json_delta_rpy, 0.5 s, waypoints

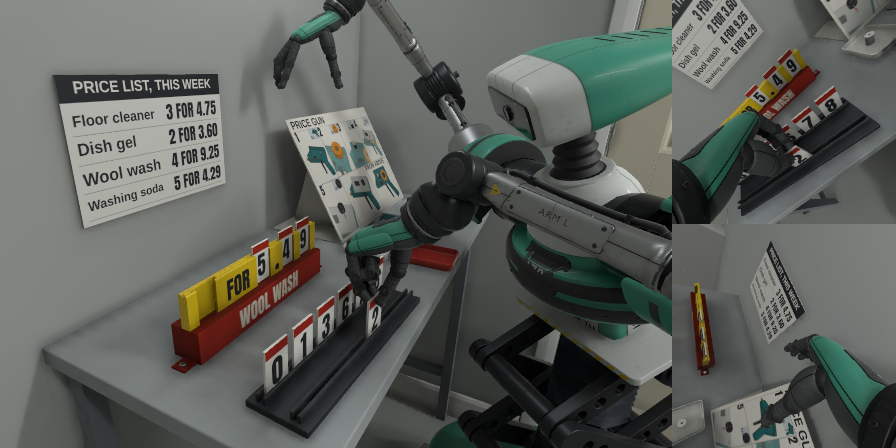R 474 -362 1147, 0 0 -100, 100 0 0, 96, tips 15 -12 123, 21 106 124, 4 106 125, -13 107 122, -28 104 102. L 478 24 878, 5 -3 -100, -61 79 -6, 2, tips 15 -38 125, 24 -55 125, 6 -54 126, -10 -43 56, -22 -42 51. Base. Camera 695 504 1178, -29 -89 -35, -95 30 2

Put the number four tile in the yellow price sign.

{"right": {"position": {"x": 0.2, "y": -0.1, "z": -0.6}}, "left": {"position": {"x": 1.2, "y": -2.3, "z": 20.0}, "rotation": {"roll": 0.0, "pitch": 0.2, "yaw": 0.3}, "grip": 0.16, "thumb": {"thumb_x": 0.0, "thumb_y": 6.2, "thumb_z": -0.4}, "index": {"index_x": -0.1, "index_y": -7.0, "index_z": -0.3}, "middle": {"middle_x": 0.1, "middle_y": -7.8, "middle_z": -0.4}, "ring": {"ring_x": 0.0, "ring_y": 1.2, "ring_z": 5.6}, "little": {"little_x": 0.5, "little_y": 1.6, "little_z": 4.6}}, "base": {"forward": -0.5, "left": 0.0, "turn_left": 0.0}}
